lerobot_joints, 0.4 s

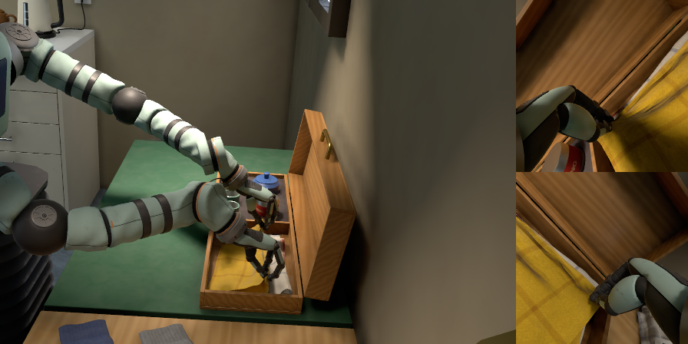R joints 58 29 -39 65 40 -64 58, 696 -173 842, 17 0 -99, 99 1 17, 0, tips 10 40 101, 17 35 103, 3 50 104. L joints 73 16 -59 50 41 -64 78, 696 31 842, 17 0 -99, -99 -1 -17, 0, tips 12 -37 103, 19 -45 106, 3 -48 104. Torso joints 238. Base. Camera 630 -1145 1483, 3 92 -40, 100 0 8
{"right_j1.pos": 57.9, "right_j2.pos": 29.3, "right_j3.pos": -39.0, "right_j4.pos": 65.0, "right_j5.pos": 40.2, "right_j6.pos": -64.0, "right_j7.pos": 58.4, "right_grip.pos": 0, "right_thumb_x.pos": 9.6, "right_thumb_y.pos": 39.8, "right_thumb_z.pos": 100.8, "right_index_x.pos": 16.9, "right_index_y.pos": 35.4, "right_index_z.pos": 102.9, "right_middle_x.pos": 3.1, "right_middle_y.pos": 50.1, "right_middle_z.pos": 104.4, "left_j1.pos": 73.1, "left_j2.pos": 15.7, "left_j3.pos": -59.2, "left_j4.pos": 50.2, "left_j5.pos": 41.1, "left_j6.pos": -63.5, "left_j7.pos": 77.9, "left_grip.pos": 0, "left_thumb_x.pos": 11.5, "left_thumb_y.pos": -37.3, "left_thumb_z.pos": 102.8, "left_index_x.pos": 19.1, "left_index_y.pos": -44.7, "left_index_z.pos": 106.3, "left_middle_x.pos": 3.5, "left_middle_y.pos": -47.7, "left_middle_z.pos": 104.3, "t1.pos": 237.7, "forward.pos": 0.0, "left.pos": 0.0, "turn_left.pos": 0.0}

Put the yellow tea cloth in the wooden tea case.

{"right_j1.pos": 61.0, "right_j2.pos": 26.2, "right_j3.pos": -40.2, "right_j4.pos": 54.5, "right_j5.pos": 38.1, "right_j6.pos": -56.0, "right_j7.pos": 54.3, "right_grip.pos": 0, "right_thumb_x.pos": 15.6, "right_thumb_y.pos": 55.7, "right_thumb_z.pos": 92.8, "right_index_x.pos": 15.9, "right_index_y.pos": 23.6, "right_index_z.pos": 96.2, "right_middle_x.pos": 3.6, "right_middle_y.pos": 43.5, "right_middle_z.pos": 101.6, "left_j1.pos": 76.1, "left_j2.pos": 9.9, "left_j3.pos": -60.2, "left_j4.pos": 34.6, "left_j5.pos": 39.9, "left_j6.pos": -52.3, "left_j7.pos": 71.5, "left_grip.pos": 0, "left_thumb_x.pos": 16.0, "left_thumb_y.pos": -58.9, "left_thumb_z.pos": 91.7, "left_index_x.pos": 15.2, "left_index_y.pos": -23.6, "left_index_z.pos": 96.2, "left_middle_x.pos": 4.0, "left_middle_y.pos": -42.1, "left_middle_z.pos": 101.4, "t1.pos": 237.7, "forward.pos": -0.1, "left.pos": 0.0, "turn_left.pos": 0.0}
